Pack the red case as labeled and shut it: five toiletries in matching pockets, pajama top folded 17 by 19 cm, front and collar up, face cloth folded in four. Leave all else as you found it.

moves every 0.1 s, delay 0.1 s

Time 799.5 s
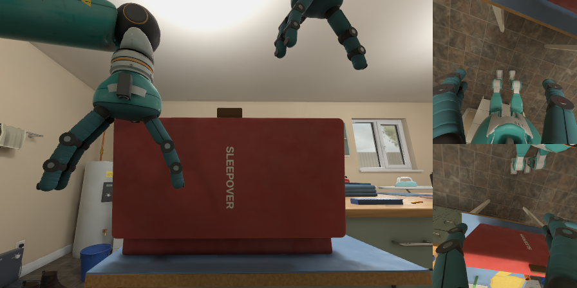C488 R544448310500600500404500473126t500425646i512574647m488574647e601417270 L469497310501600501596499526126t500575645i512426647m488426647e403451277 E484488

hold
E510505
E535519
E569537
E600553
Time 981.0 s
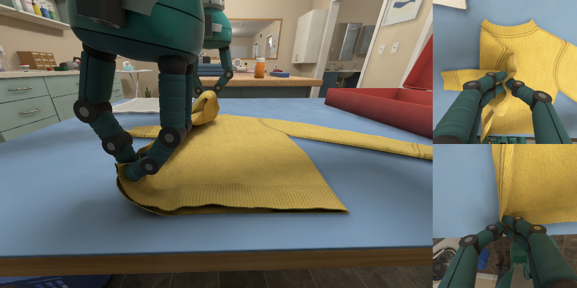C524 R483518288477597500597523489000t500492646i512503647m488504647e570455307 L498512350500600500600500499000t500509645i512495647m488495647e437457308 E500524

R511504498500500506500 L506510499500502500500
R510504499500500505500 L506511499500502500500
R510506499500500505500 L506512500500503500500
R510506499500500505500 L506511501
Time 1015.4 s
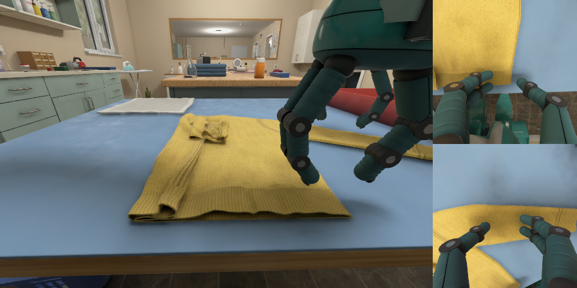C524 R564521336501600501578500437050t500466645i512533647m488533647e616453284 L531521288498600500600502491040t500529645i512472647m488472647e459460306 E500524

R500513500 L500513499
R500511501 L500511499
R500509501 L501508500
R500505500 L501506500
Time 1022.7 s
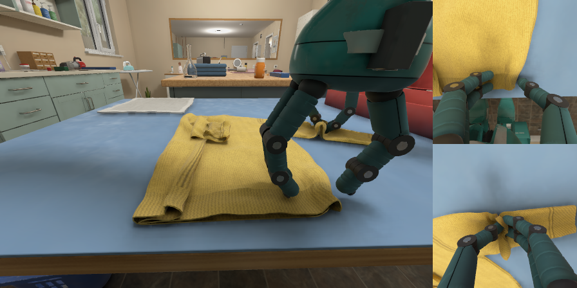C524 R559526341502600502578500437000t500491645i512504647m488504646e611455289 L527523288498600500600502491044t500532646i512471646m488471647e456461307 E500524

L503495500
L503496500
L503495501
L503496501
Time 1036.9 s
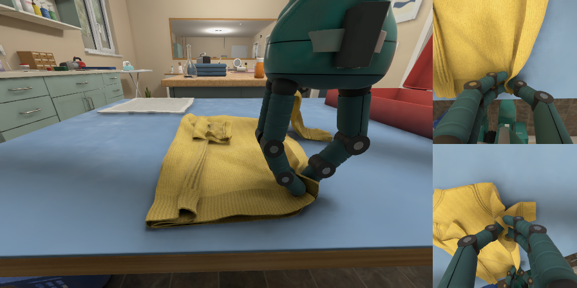C524 R537507341500600500591499459000t500491645i512504647m488505647e596449298 L522523289500600500600500495000t500513646i512497647m488498647e449460308 E500524

R485489501500494500500 L500499500500499498500
R485489501500494500500 L499499500500499498500
R485490500500494500500 L499500500500499498500
R485491501500494500500 L499500500500500497500
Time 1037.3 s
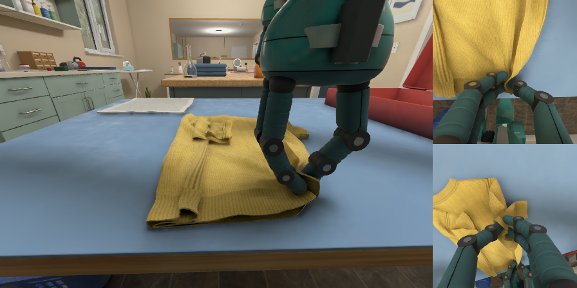C524 R531503341500600500594499466000t500491645i512504647m488505647e592447299 L522523289503600500600497496000t500513646i512497647m488498647e448460308 E500524

R485492501500494500500 L499499500500500497500
R485496500500494500500e488496504 L499499500500499498500
R484499500500494500500e487497504 L500500500500499498500
R484503500500494500500e486500505 L500500500500499498500
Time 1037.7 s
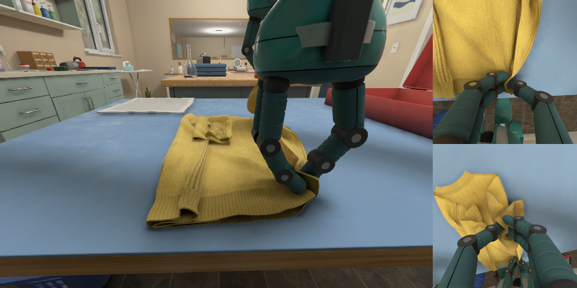C524 R524500342501600500597499476000t500491645i512504647m488505647e585445302 L522522289507600500600493497000t500513646i512497647m488498647e445461308 E500524

R484506501500494500500 L499499500499499498500
R485509501500494500500 L499500499499499498500
R485510500500494500500 L499500499500499498500
R484510500500494501500 L500499500500500498500
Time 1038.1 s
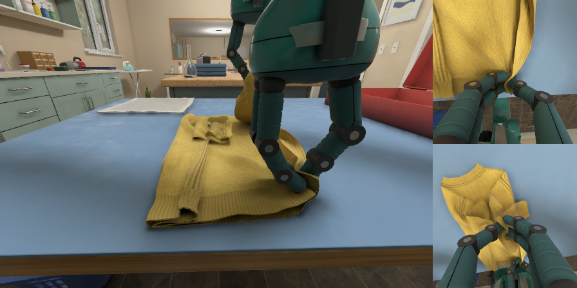C524 R517502342501600500599499485000t500491645i512504647m488505647e580447304 L521522289510600500599490498000t500513646i512497647m488498647e443462308 E500524

R485510500500495501500 L500499500500500498500
R487508500500496500500 L499500500500499498500
R490506500500496500500
R493504500 L500500500500500499500
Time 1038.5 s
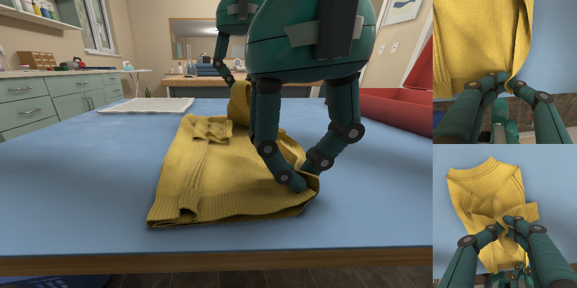C524 R511506342500600499600500491000t500491645i512504647m488505647e576449305 L521522289512599500599488499000t500513646i512497647m488498647e442462308 E500524

R496503500501498500500
hold
R499500500500500500500
hold
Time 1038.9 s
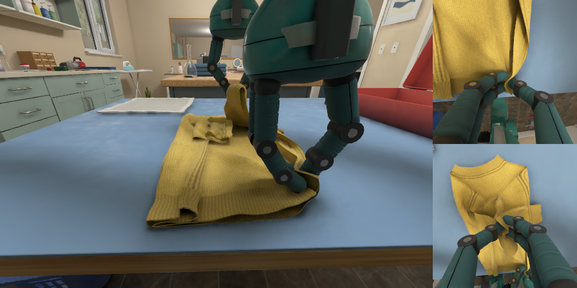C524 R509507342500600500600500495000t500491645i512504647m488505647e574450306 L521522289513599500599487499000t500513646i512497647m488498647e441462308 E500524

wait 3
R500500500
R498501500 L499500500500500499500
R496502500500499500500 L498500500500499498500
R494502500500498500500 L497500500500499498500
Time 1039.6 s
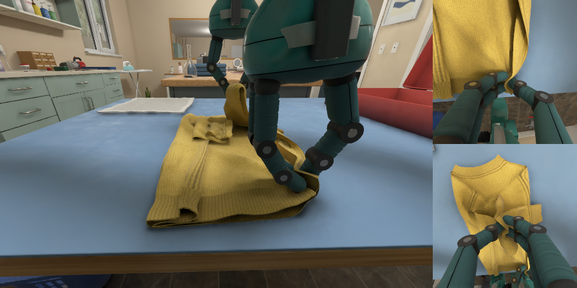C524 R508507342500600500600500495000t500491645i512504647m488505647e573450306 L521522289514599500599486499000t500513646i512497647m488498647e440462308 E500524

R491503500500497500500 L496500499500500497500
R489503500500497500500 L496500499500500496500
R488504500500497500500 L496500500500499496500
R489504500500497500500 L496500500500499497500
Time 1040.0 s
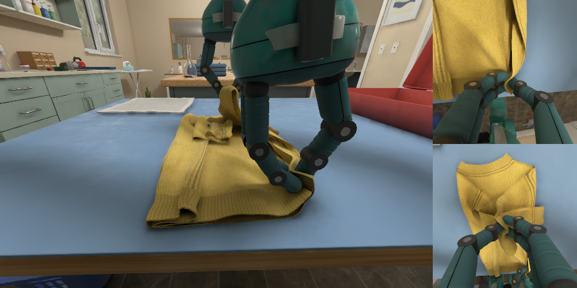C524 R505508342500600500600500498000t500491645i512504647m488505647e571451306 L520522289518598500598482500000t500513646i512497647m488498647e437463308 E500524

R489504500500497500500 L496500500499499497500
R489504501500497500500 L496500500499499496500
R488505501 L496500500500499496500
R489505500500498501500 L496500500500500496500
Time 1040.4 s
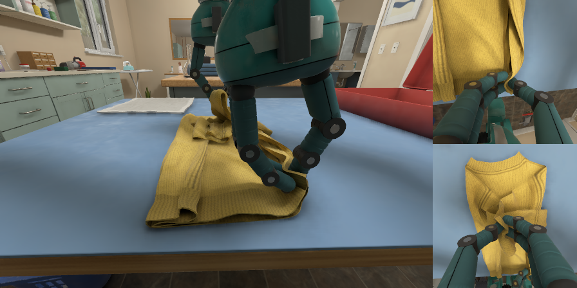C524 R500510342500600500600500503000t500491645i512504647m488505647e565452307 L518522289524597500597476502000t500513646i512497647m488498647e431465307 E500524

R489505500500498501500 L496500500500500496500
R490505501500498500500 L496501500500499496500
R490506500500498500500 L496501499500499496500
R490506500500498500500 L496500499500499497500
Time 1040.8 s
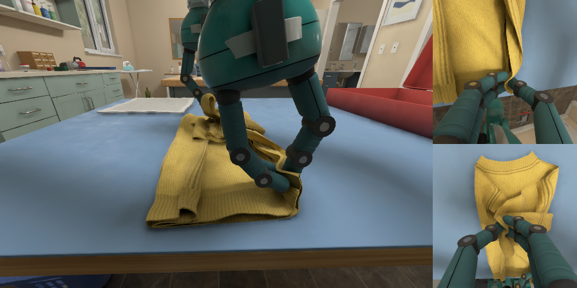C524 R495512342500600500600500506000t500491645i512504647m488505647e561453307 L516522289529596500596471502000t500513646i512497647m488498647e427466306 E500524

R491505500 L496500500500499497500
R493504500500499500500 L497501500
R496503500500499500500 L498501500500500498500
R497502500
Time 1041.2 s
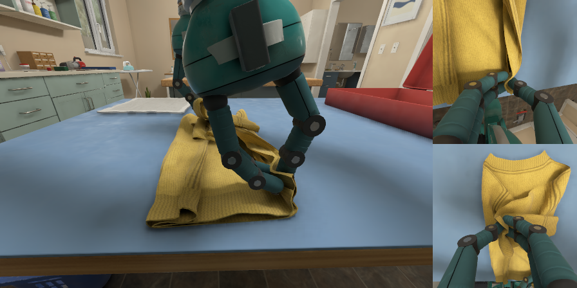C524 R491515342500600500600500508000t500491645i512504647m488505647e557455308 L515522288533594500594467504000t500513646i512497646m488498647e422468305 E500524

hold
hold
hold
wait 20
Rt500517491i500487493m500488493 L499500500500500501500t500480489i500513493m500514492
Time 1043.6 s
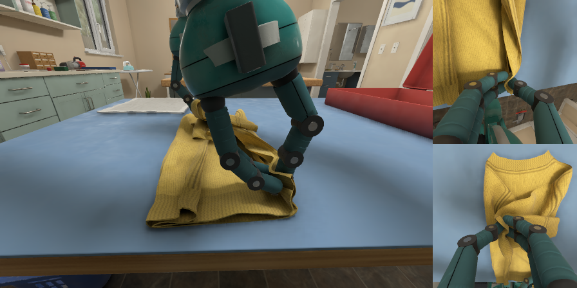C524 R491515342500600500600500508000t500491645i512504647m488505647e557455308 L515522289534594500594466504000t500513646i512497646m488498647e422468305 E500524

Rt500504496i500500497m500501497 L499500500500500502500t500492495i500500498m500500497
Rt500489500i500514500m500514500 L498500499500500504500t500504498i500487500m500486499
Rt500484501i500518500m500517500 L497500498499500506500t500508500i500483501m500482500
R499499500t500482502i500520501m500518501 L496500498499500508500t500511500i500482500m500482500
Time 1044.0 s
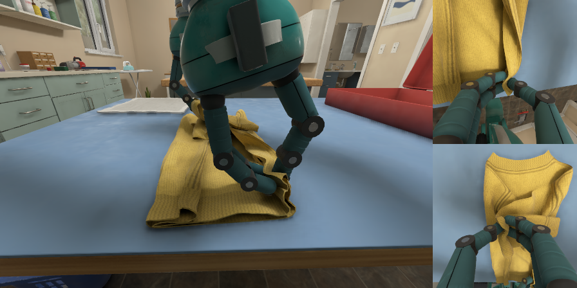C524 R491515342500600500600500508012t500484645i512513646m488514646e557455308 L514522288529596500596471504008t500515645i512489646m488489646e424466306 E500524

Rt500491500i500511500m500510500 L495501498500501509500t500507501i500489500m500489500
R499500500t500497500i500504500m500504500 L494501498500501507500i500496500m500496500
R499500500 L494500498500500505500
Rt500501500m500499500 L494500499500500504500i500501500m500501500
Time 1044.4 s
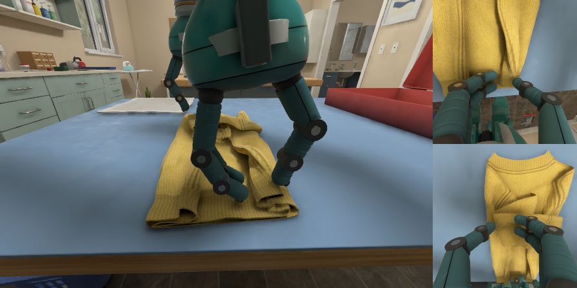C524 R490515342500600500600500508031t500475645i512524647m488524646e556455308 L511523287519598500598482503026t500522646i512479646m488479646e428464307 E500524

R499500500 L493500500500500504500i500501500
R499500500 L493500500500500504500m500501500
R498500500 L493500499500500504500
L493501499500500504500
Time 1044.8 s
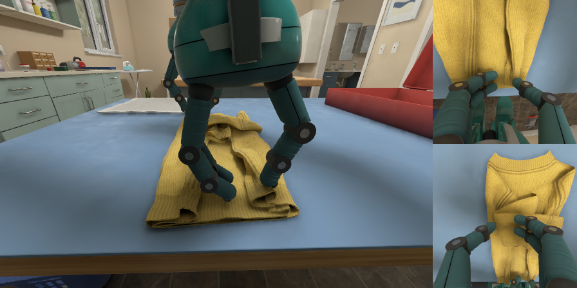C524 R490515342500600500600500508030t500476645i512523647m488523646e556455308 L508523287513599500599487503025t500522646i512480646m488480646e428463307 E500524

R499499500501499500500 L494501500500500504500
L495500500500500503500
L496500500500500502500
R499500500 L497500500500500502500
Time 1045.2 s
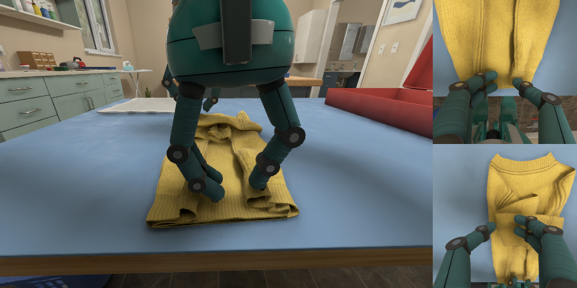C524 R490515342500600500600500509030t500476645i512523647m488523646e556455308 L505523287508600500600492503025t500522646i512480646m488480646e429462307 E500524

L498500500
hold
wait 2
R500498500t500491500i500509500m500509500 L500497500t500508500i500491500m500491500
R500495500t500490500i500510500m500510500 L499494501500500501500t500512500i500487500m500487500
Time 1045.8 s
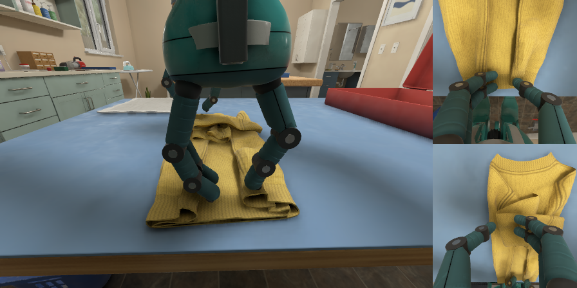C524 R489515342500600500600500509030t500476645i512523647m488523646e556455308 L505523287507600500600493503025t500522646i512480646m488480646e429462307 E500524

R500489501500501500500 L498488501500501502500
R501484501i500504500 L497483502500501503500t500507500e501485500
R503480501 L495478505500502504500e501480499
R506478502 L492475508500502505500
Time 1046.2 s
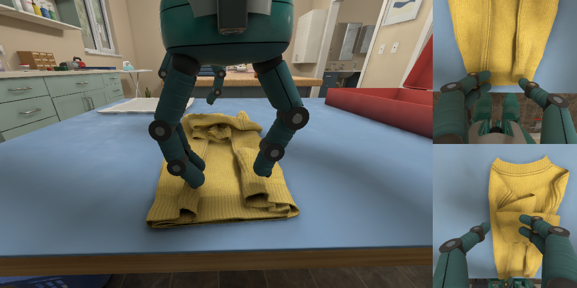C524 R490509343500600500600500508049t500466645i512533647m488532646e556451307 L504517288504600499600496502049t500533646i512467647m488468646e429455307 E500524

R512479503500501500500 L488477512
R517484504 L484481516
R522488504499501500500 L482484519
R525489504499502500500 L481485520
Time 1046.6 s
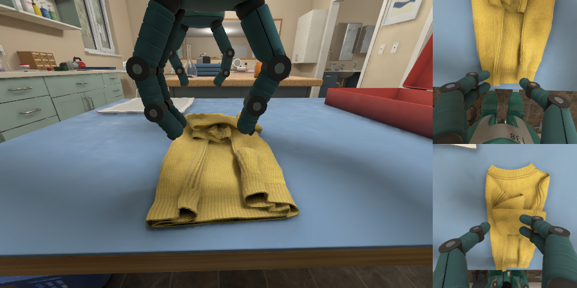C524 R496501344500600500600500507050t500466645i512533647m488533646e561448307 L498507293500600500600500500050t500534646i512467647m488467646e423450305 E500524

R527490505 L480486520
R527490505500501499500 L480486520
R526490504500502499500 L480486521
R526489505500502500500 L480486521
